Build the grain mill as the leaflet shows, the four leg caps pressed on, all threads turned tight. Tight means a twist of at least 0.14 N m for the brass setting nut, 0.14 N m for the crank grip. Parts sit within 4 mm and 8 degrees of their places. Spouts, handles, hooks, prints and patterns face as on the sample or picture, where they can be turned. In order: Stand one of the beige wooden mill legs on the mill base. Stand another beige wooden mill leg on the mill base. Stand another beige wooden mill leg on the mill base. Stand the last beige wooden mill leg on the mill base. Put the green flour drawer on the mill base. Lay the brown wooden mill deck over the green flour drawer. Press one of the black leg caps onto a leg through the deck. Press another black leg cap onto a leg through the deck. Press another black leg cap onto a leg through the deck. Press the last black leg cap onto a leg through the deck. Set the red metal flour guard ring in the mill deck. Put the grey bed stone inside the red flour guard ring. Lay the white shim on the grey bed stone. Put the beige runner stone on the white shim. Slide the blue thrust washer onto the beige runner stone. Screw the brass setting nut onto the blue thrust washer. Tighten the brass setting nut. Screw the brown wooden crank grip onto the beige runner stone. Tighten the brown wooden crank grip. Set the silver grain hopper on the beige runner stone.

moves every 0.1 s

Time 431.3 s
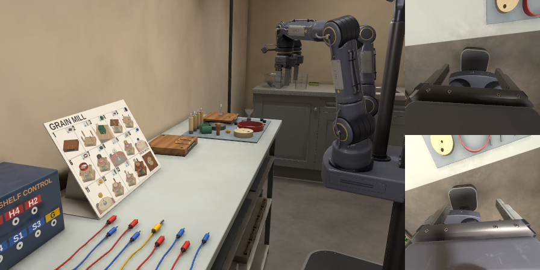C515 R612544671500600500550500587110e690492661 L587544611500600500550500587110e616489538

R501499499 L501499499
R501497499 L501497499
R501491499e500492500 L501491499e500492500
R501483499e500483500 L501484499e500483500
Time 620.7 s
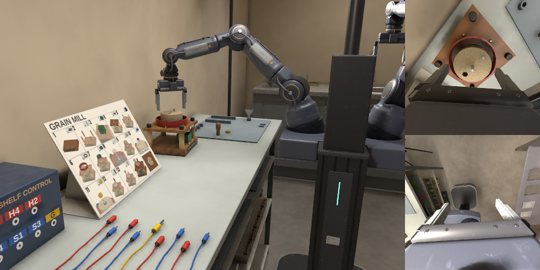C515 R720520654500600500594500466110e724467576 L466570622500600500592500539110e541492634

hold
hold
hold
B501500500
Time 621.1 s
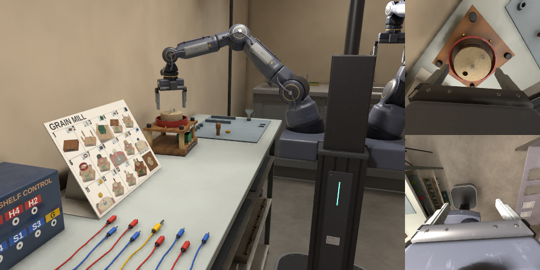C515 R720519654500600500594500466110e724467576 L466569622500600500592500539110e541492634

B509501500
B521501500
B528502500
B524502500
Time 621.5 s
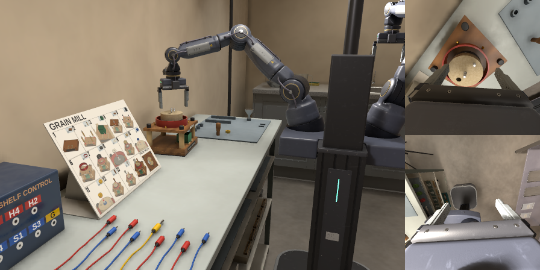C515 R723520662500600500594500466110e726467583 L468569631500600500592500539110e543492641

hold
hold
hold
hold
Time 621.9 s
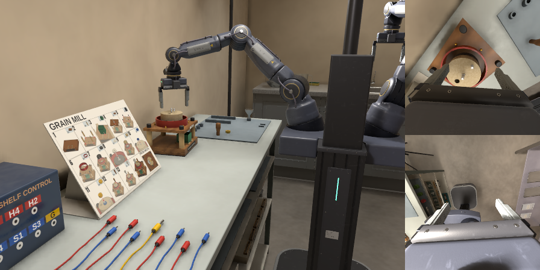C515 R722519662500600500594500466110e726467585 L468569631500600500592500539110e543492644

hold
hold
hold
hold
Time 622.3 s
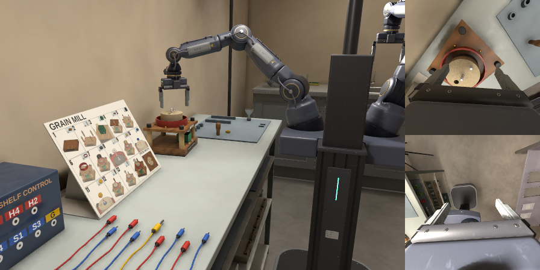C515 R723520663500600500594500466110e727467586 L468569632500600500592500539110e543492644

L501492500
L502487503500500500460
L505488512500499500460
L508494523500497500460
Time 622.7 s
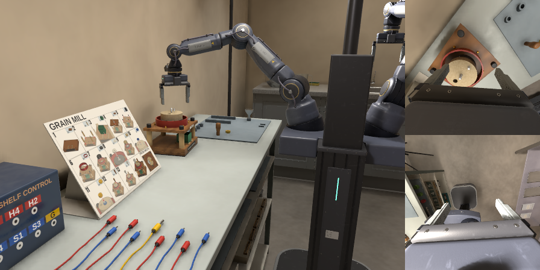C515 R723519663500600500594500466110e727467586 L469566636500600500592500540110e545491644

L511504534500495500500
L514513543500493500460
L515518548500492500460
L515519547500492500464
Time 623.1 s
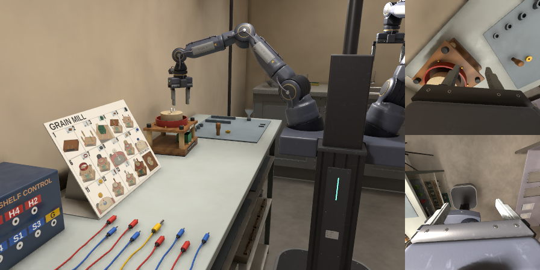C515 R723520663500600500594500466110e727467585 L475572655500600500587500549054e549490651

L515519548501493500500
L515519547501493500500
L515520547500493500500
L514520547500493500500
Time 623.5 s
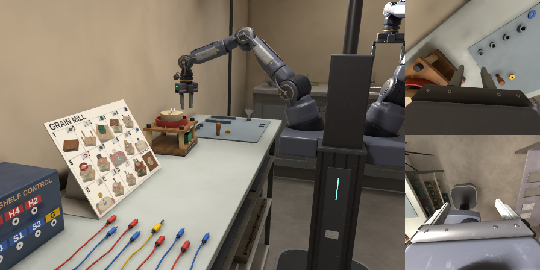C515 R723520663500600500594500466110e727467585 L481581676500600500581500558040e552493659

L514519547500493500500e506516524
L514519547501492500500e507518525
L515520547501492500500
L514519546500493501500
